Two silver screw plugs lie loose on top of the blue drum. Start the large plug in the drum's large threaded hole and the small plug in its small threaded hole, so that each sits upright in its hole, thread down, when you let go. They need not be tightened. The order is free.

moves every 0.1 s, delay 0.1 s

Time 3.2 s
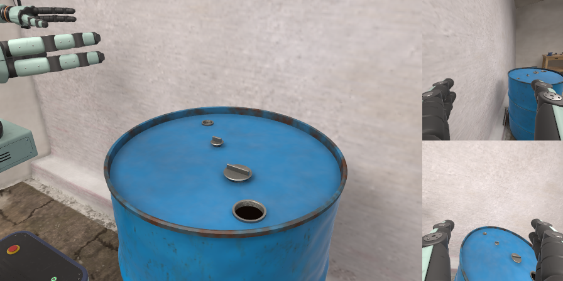C528 R431539405561507579579481441152t500408677i515590678m485590678e344469391 L358551583598507482481502402152t500592677i515409678m485409678e252477555

hold
R503501500498500500500t500504500i500497500m500497500
R508502501496499500500t500507500i500493500m500493500
R517505504491498500500t500510500i500490500m500490500
R528509506486497500500t500510500i500489500m500489500
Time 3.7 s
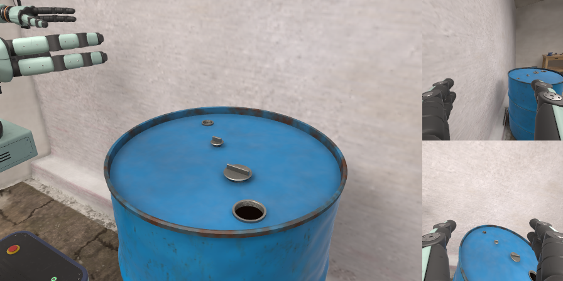C528 R435540405560512579579477444145t500415677i515583679m485583679e348468392 L358551583598507482481502402152t500592677i515409678m485409678e252477555

R534511507483496500500t500509500i500490500m500490500
R535512507482496500500t500507500i500490500m500490500
R535513507481496500500t500506499i500490499m500490499
R534513507481497500500t500506499i500490499m500490499
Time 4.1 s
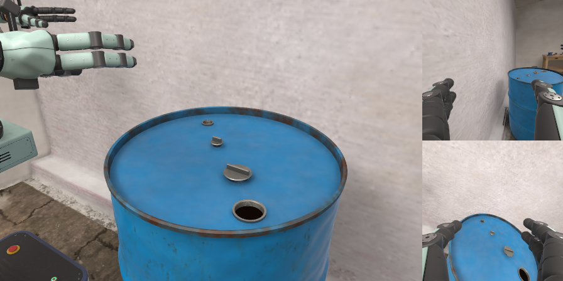C528 R449546408554533577583464457122t500425677i515570678m485570678e361465399 L358551583598507482481502402152t500592677i515409678m485409678e252477555

R534514507481497500500t500507500i500489500m500489500
R534515506482497501500t500508500i500489500m500489500
R534515506482497500500t500508500i500489500m500489500
R533516507481497500500t500508500i500488500m500488500
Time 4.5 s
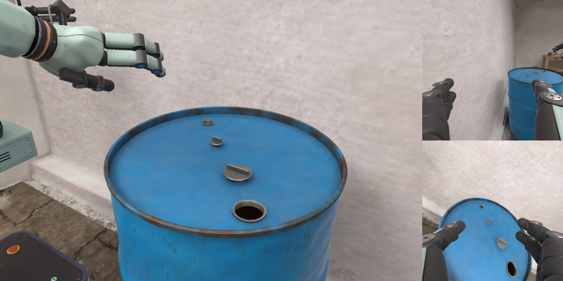C528 R464553411549553569585456473100t500434677i515557678m485557678e370464404 L358551583598507482481502402152t500592677i515409678m485409678e252477555

R532517507481497500500t500508500i500489500m500489500
R532518507481497500500t500509500i500495500m500495500
R532519507481496500500t500509500i500496500m500496500
R531520506481496500500t500509500
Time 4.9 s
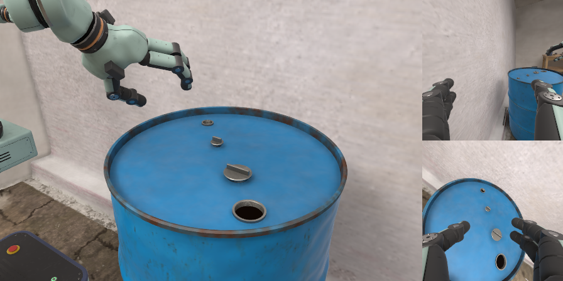C528 R477561413545570555587452491081t500444677i515548678m485548678e378464407 L358551583598507482481502402152t500592677i515409678m485409678e252477555

R529522506481497500500t500499500
R528523506481497500500t500502500i500495500m500495500
R528524506481496500500t500502500i500499500m500499500
R527525506481496499500t500505500
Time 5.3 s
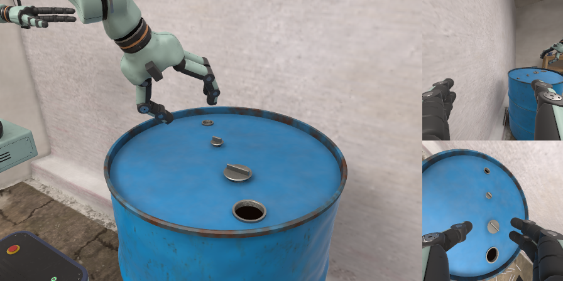C528 R489571415541583537587452509075t500448677i515545678m485545678e388466411 L358551583598507482481502402152t500592677i515409678m485409678e252477555

R526527505481496499500t500502500i500501500m500501500
R524527505481497500500t500503500i500501500m500501500
R523529505480497500500i500501500m500501500
R522530505480496499500
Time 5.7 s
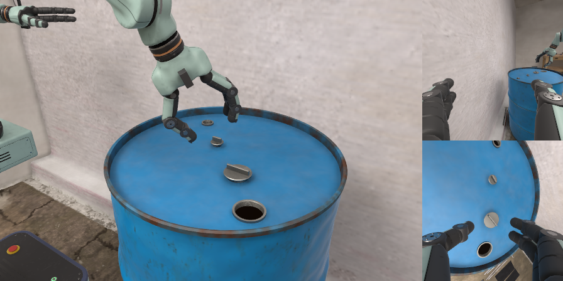C528 R500583416539591515587458527072t500451677i515546678m485546678e400470417 L358551583598507482481502402152t500592677i515409678m485409678e252477555

R518528504483496499500
R514524502486497500500
R510517501490498500500
R506511501493499499500
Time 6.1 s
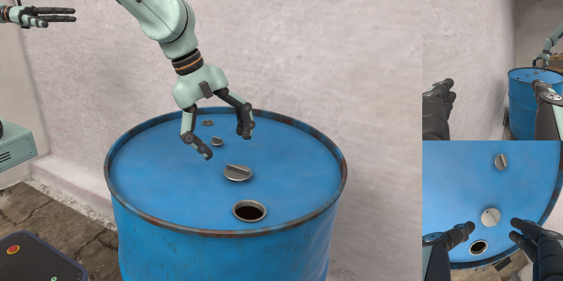C528 R507593417539592499585465539072t500452677i515546678m485546678e410474424 L359551583598507482481502402152t500592677i515409678m485409678e252477555

R502505500496500499500
R500502500
hold
hold
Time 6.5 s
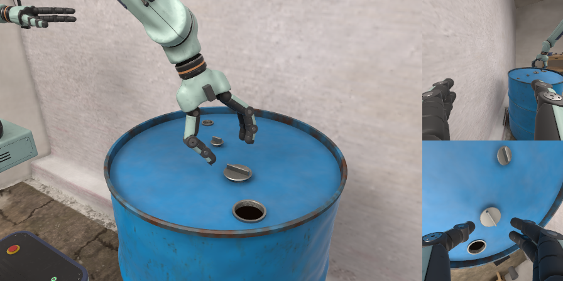C528 R507594417539592496585466540072t500452677i515546678m485546678e411475426 L358551583598507482481502402152t500592677i515409678m485409678e252477555

R500500500500500501500
R502502499500500503500
R504504499500500505500
R507508499501500509500
R509511500502500513500
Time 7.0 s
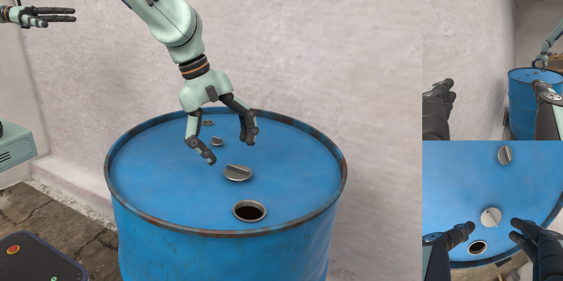C528 R508596417534594496587470540072t500452677i515546678m485546678e415478427 L358551583598507482481502402152t500592677i515409678m485409678e252477555

R510513499501500514500
R509514499501500514500
R507514499502500514500
R506514500502500514500
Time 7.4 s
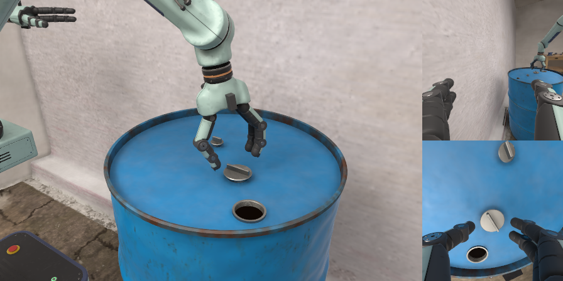C528 R512601417514599498591488540072t500452677i515546678m485546678e428488430 L358551583598507482481502402152t500592677i515409678m485409678e252477555

R504511500501500511500
R502508500501500507500
R500507500
R500509500500500501500
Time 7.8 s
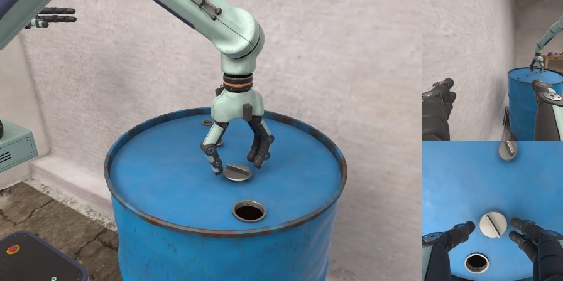C528 R513606417500600500592500540072t500452677i515546678m485546678e435496431 L358551583598507482481502402152t500592677i515409678m485409678e252477555

R500509500
R500507500
R499505500
R500504500
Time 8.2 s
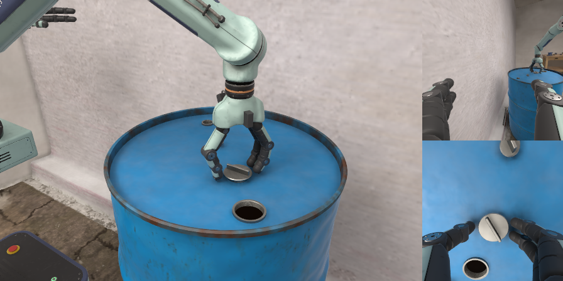C528 R513609417500600500592500540072t500452677i515546678m485546678e436498432 L358551583598507481481502402152t500592677i515409678m485409678e252477555

R500502500
hold
hold
Rt500504500i500497500m500497500
Rt500505500i500495500m500495500
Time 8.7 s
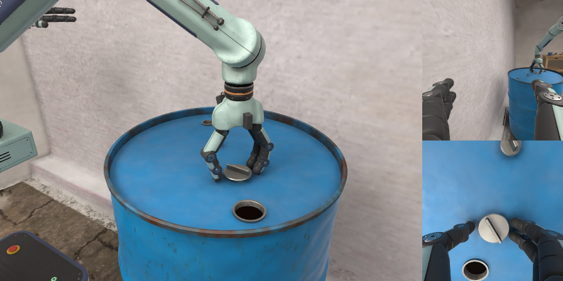C528 R513609417500600500592500540071t500453677i515546678m485546678e436498431 L358551583598507482481502402152t500592677i515409678m485409678e252477556

Rt500505500
Rt500505500i500495500m500495500
Rt500505500i500495500m500495500
Rt500501500i500495500m500500501
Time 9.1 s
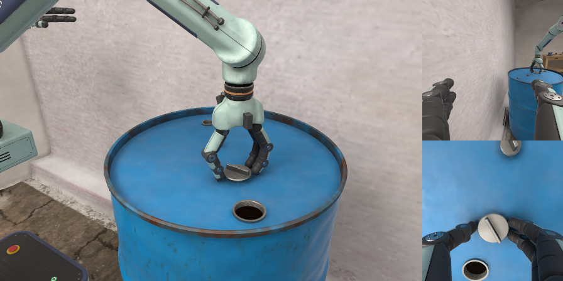C528 R513609417500600500592500540061t500457677i515540678m485542678e436498432 L358551583598507482481502402152t500592677i515409678m485409678e252477555

Rt500501500i500499500m500499500
Rt500506499i500497500m500496500
Rt500512498i500494499m500492499
Rt500515497i500491498m500490498
R500500500t500513497
R500496500t500514497i500489498m500488498
R500491499500498500500
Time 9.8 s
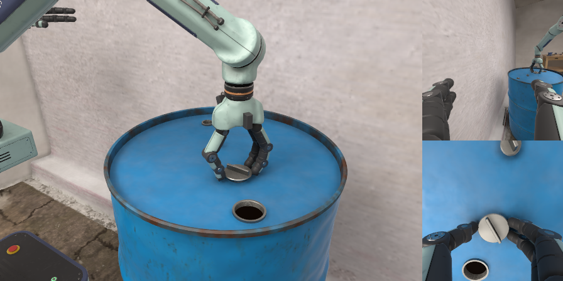C528 R513609417500600500592500540059t500459676i515540678m485541678e436498432 L358551583598507482481502402152t500592677i515409678m485409678e252477555

R500486497500496500500
R501484489500492500500
R503483477500488500500
R505485468500485500500
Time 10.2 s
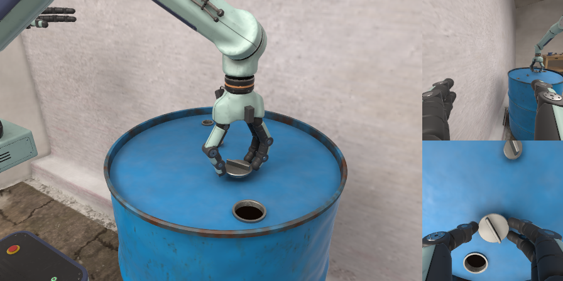C528 R513604414500600500588500548058t500459676i515540678m485541678e434496429 L358551583598507481481502402152t500592677i515409678m485409678e252477555

R505490464500484500500
R506495463500484500500
R506498462500484500500
R505501463500484500500
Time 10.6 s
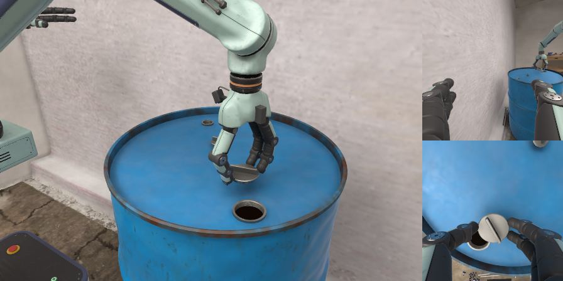C528 R515600399500600500575500567058t500459676i515540678m485541678e436499421 L358551583598507481481502402152t500592677i515409678m485409678e252477555

R505502465500485500500
R504503472500488500500
R503503482500492500500
R501502491
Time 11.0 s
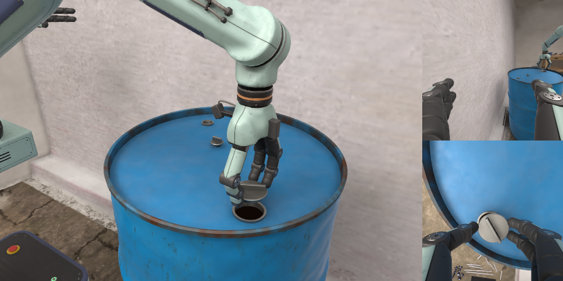C528 R517601385500600500560500580058t500459676i515540678m485541678e438504414 L359551583598507481481502402152t500592677i515409678m485409678e252477555

R500501497499499499500
hold
hold
hold
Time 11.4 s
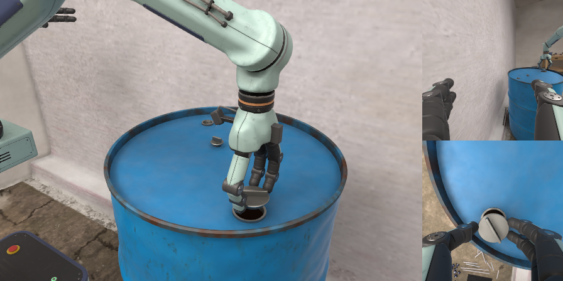C528 R517602384500600500558500581058t500459676i515540678m485541678e438504414 L358551583598507482481502402152t500592677i515409678m485409678e252477555

R499503501
R497507502
R497511502501500501500
R498513502
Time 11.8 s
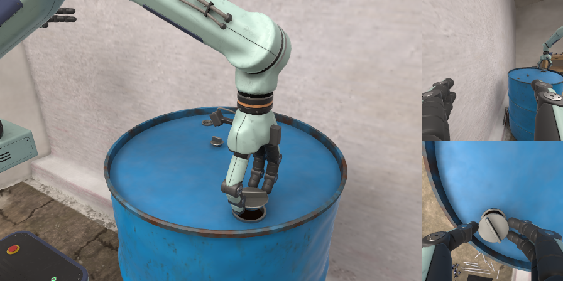C528 R516604384500600500559500581058t500459676i515540678m485541678e438504414 L358551583598507482481502402152t500592677i515409678m485409678e252477555

R499512501500500500500
R500508501
R500504500
R500504500500501500500
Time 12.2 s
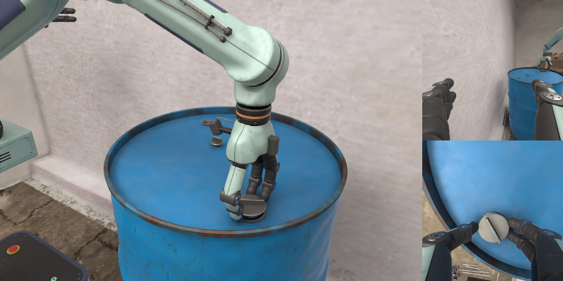C528 R516608385500600500558500581058t500459676i515540678m485541678e439506414 L358551583598507481481502402152t500592677i515409678m485409678e252477555

R500503500500510500500
R499501501500522500500
R499501501500534500500
R500501501500542500500
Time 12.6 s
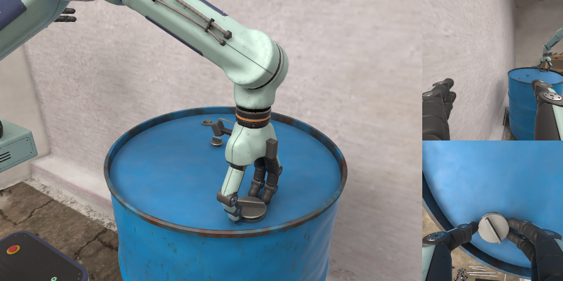C528 R516609385500600500574500567058t500459676i515539678m485541678e440506416 L358551583598507482481502402152t500592677i515409678m485409678e252477555

R500501501500547500500
R500501501500548500500
R500501501500548500500
R500501500500548501500
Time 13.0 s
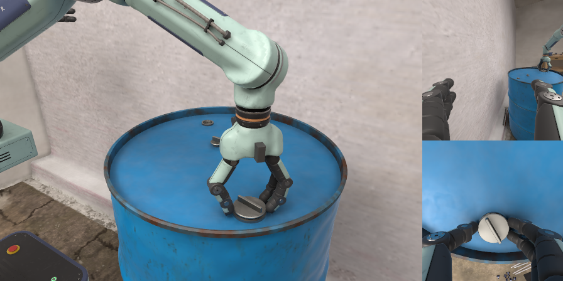C528 R516609385500600500600500506058t500459676i515539678m485541678e441507420 L358551583598507482481502402152t500592677i515409678m485409678e252477555

R500501500500548501500
R500501500500548500500
R500501500500549500500
R500501500500549500500
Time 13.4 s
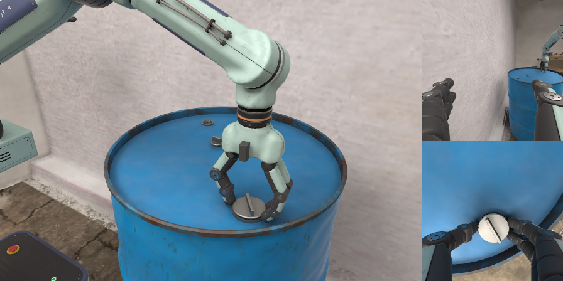C528 R517609385500600500580500440058t500460676i515540678m485541678e443509425 L358551583598507482481502402152t500592677i515409678m485409678e252477555

R500501500500548500500e506508514
R500501499500548500500
R500501499500548501500
R500501499500549500500
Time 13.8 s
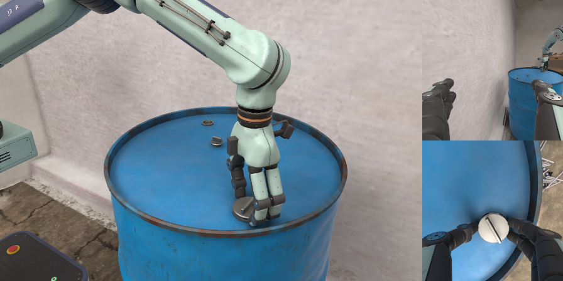C528 R517609385500600500521500402058t500459676i515539678m485541678e445513430 L359551583598507482481502402152t500592677i515409678m485409678e252477555

R500501499500550500500
R499500499500551500500
R499501499500551501500
R499501499500551500500
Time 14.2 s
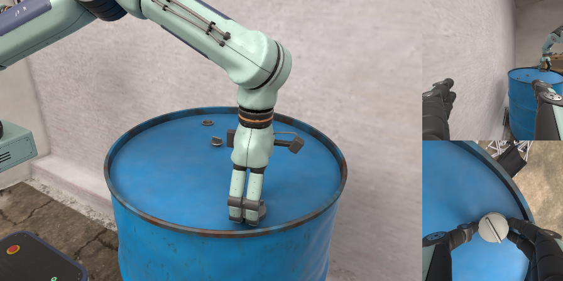C528 R517609385500600500451500413058t500459676i515539678m485541678e447517434 L359551583598507482481502402152t500592677i515409678m485409678e252477555

R499500499500550500500
R498500499500550500500e506514513
R499500499500551500500
R498500499500551500500
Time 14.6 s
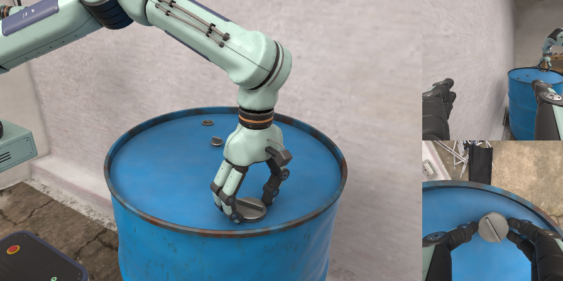C528 R517609384500600500405500468058t500459677i515539678m485541678e449522439 L359551583598507482481502402152t500592677i515409678m485409678e252477555

R498500499500550500500
R498500499500550501500
R498500500500551501500
R498500500500547500500t500508499i500495499m500494499
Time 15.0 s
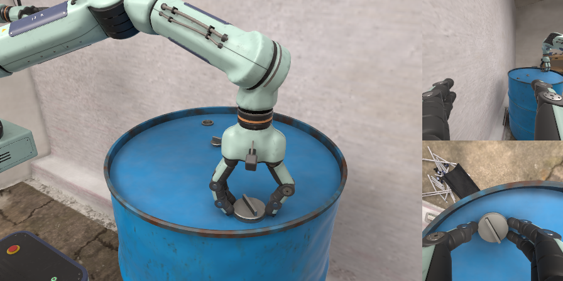C528 R517609384500600500409500540058t500459677i515539678m485540678e451528443 L359551583598507482481502402152t500592677i515409678m485409678e252477555

R499500500500537500500t500501500i500499500m500499500
R499500500500524500500t500499500i500501500m500501500
R499500500500512500500i500501500
Rt500499500i500501500m500501500
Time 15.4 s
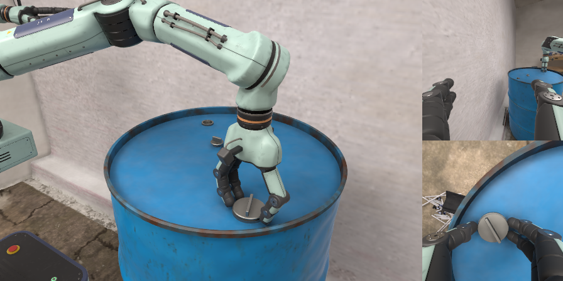C528 R516609384500600500437500578061t500457677i515540678m485542678e452531445 L358551583598507482481502402152t500592677i515409678m485409678e252477555

Ri500502500m500501500
Rt500496500i500505500m500505500
Rt500492500i500509500m500509500
Rt500491500i500509500m500511500
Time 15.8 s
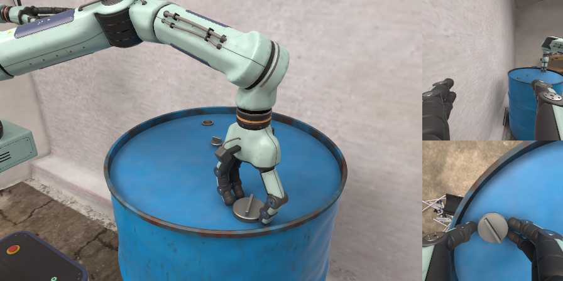C528 R516609384500600500438500579066t500455677i515542678m485544678e452531445 L358551583598507481481502402152t500592677i515409678m485409678e252477555

Rt500495500i500506500m500510500
Rm500507500
R500498500m500502500
R500495500m500498500e501501500
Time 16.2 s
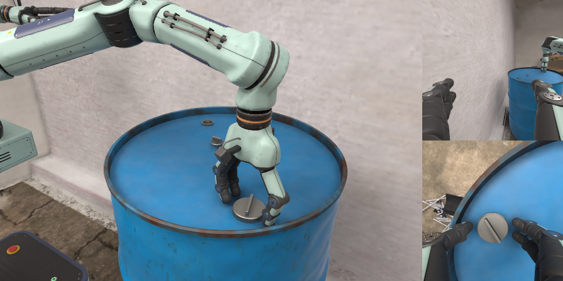C528 R516609384500600500438500578082t500448677i515549678m485555678e452531445 L358551583598507482481502402152t500592677i515409678m485409678e252477555

R500492500500496500500m500495500
R500491500500489500500
R500485501500476500500
R498477503500462500500i500499500m500499500
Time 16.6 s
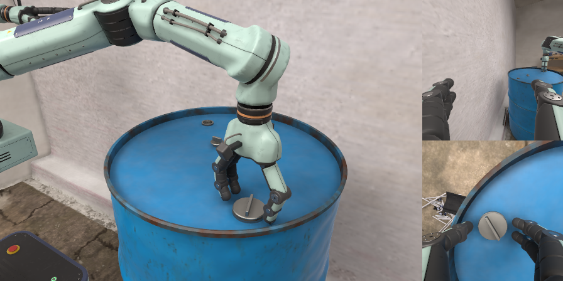C528 R516606384500600500430500571080t500448677i515549678m485551678e451528444 L359551583598507481481502402152t500592677i515409678m485409678e252477556

R497472507500453500500t500504500i500496500m500497500
R496473511500451500500t500507500i500493500m500493500
R495475515500450499500t500510500i500490500m500490500
R493478517500450498500t500511500i500489500m500489500
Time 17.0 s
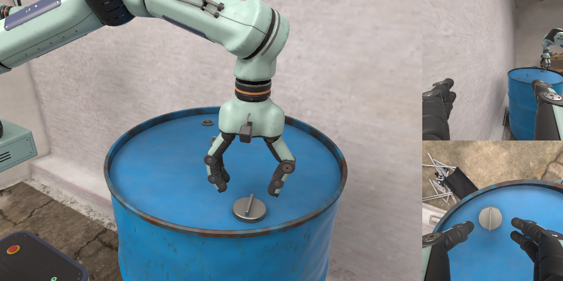C528 R515595388500600500401500511071t500453677i515545678m485547678e445513443 L358551583598507481481502402152t500592677i515409678m485409678e252477556

R492480520499450496500t500512500i500488500m500488500e478464507
R491483522499451495500t500503500i500499500m500498500
R491486525498451495500t500505499i500497500m500496500
R490488525497451494500t500502500
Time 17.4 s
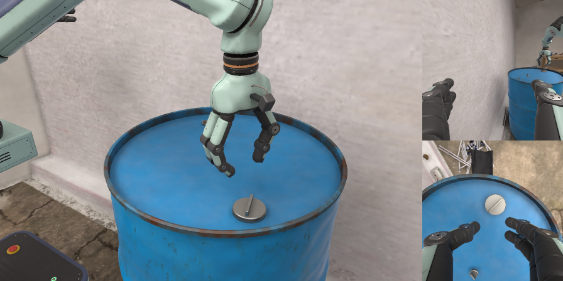C528 R512587397506600501419506442051t500463677i515536678m485537678e435497445 L359552583598507481481502402152t500592677i515409678m485409678e252477555

R490490526496451493500t500505500i500495500m500495500
R489492527495451492500m500495500
R490495527494451492500t500505499i500496499m500496499
R490497527492451491500t500501500i500499500m500499500
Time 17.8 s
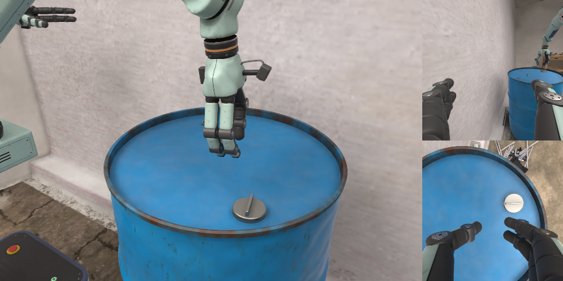C528 R508584408516599502478506403043t500467677i515532678m485533678e421482442 L358551583598507481481502402152t500592677i515409678m485409678e252477555

R490498527491452491500i500499500m500499500
R489499528490452491500
R490501528488453492500
R490502528487453492500
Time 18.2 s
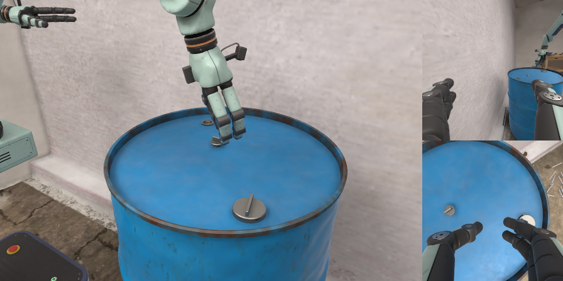C528 R504583420527596504547490412041t500468677i515531678m485531678e408473434 L358551583598507481481502402152t500592677i515409678m485409678e252477555

R490504528486453492500
R491505527485454493500
R491506527484454494500
R492507528484454495500
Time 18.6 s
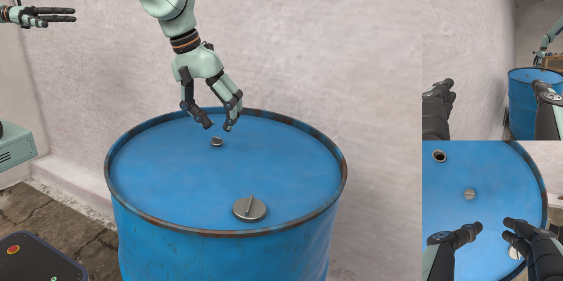C528 R501585431535594504589469466041t500468677i515531678m485531678e403470429 L358551583598507481481502402152t500592677i515409678m485409678e252477555

R492509527483454496500
R493510526483454497500
R493511526482454497500
R494512525482455497500
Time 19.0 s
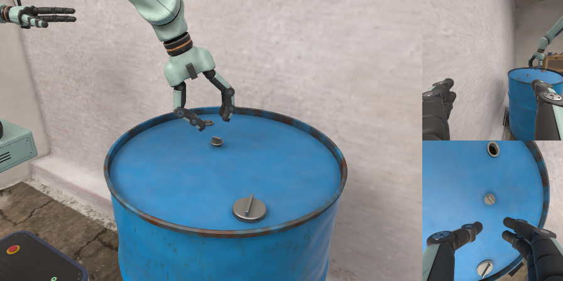C528 R498589443537593505585464537041t500468677i515531678m485531678e403470429 L358551583598507482481502402152t500592677i515409678m485409678e252477555

R494512523483457498500
R496511518485462498500
R498509512489471498500
R499506507493481499500
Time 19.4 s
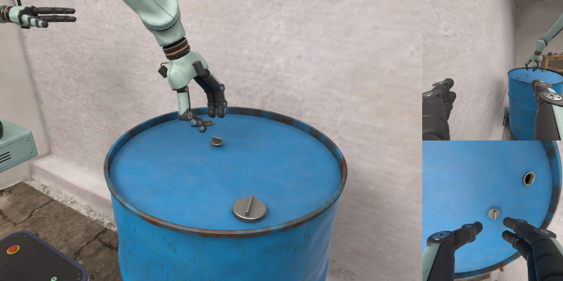C528 R496594452537593505547477585041t500468677i515531678m485531678e405471432 L358551583598507482481502402152t500592677i515409678m485409678e252477555

R499503504496490500500
hold
R499500500500499500500
hold
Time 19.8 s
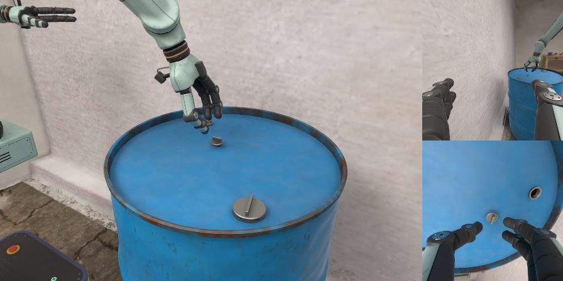C528 R496595453536593505535482592041t500468677i515531678m485531678e406472432 L358551583598507482481502402152t500592677i515409678m485409678e252477555

hold
R501500500
R503502500499500503500
R506505500499500507500
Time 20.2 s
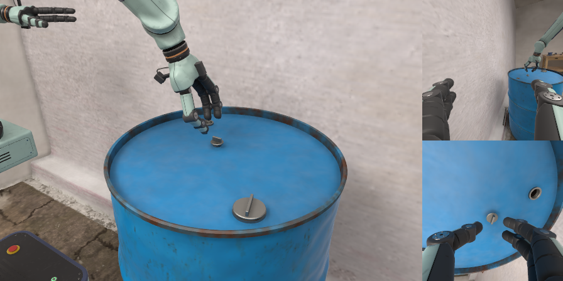C528 R496595453536593505534482592041t500468677i515531678m485531678e407472433 L358551583598507481481502402152t500592677i515409678m485409678e252477555

R511511500498501512500
R513515500498501515500
R513518502498500517500
R510518501498500517500
